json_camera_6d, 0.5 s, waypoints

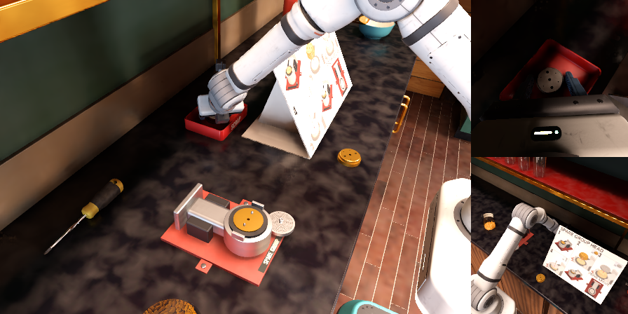R -55 -120 1010, -17 13 98, 97 -13 19, 65. Base. Camera 1506, 2 -76 -65
{"arm": {"position": [-0.055, -0.120, 1.010], "rotation": [-0.151, -0.983, 0.105, 0.974, -0.130, 0.188], "gripper": 0.065}, "base": [0.000, 0.000, 0.000]}

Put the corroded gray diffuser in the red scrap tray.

{"arm": {"position": [-0.053, -0.139, 0.988], "rotation": [-0.145, -0.984, 0.108, 0.976, -0.124, 0.181], "gripper": 0.063}, "base": [0.000, 0.000, 0.000]}
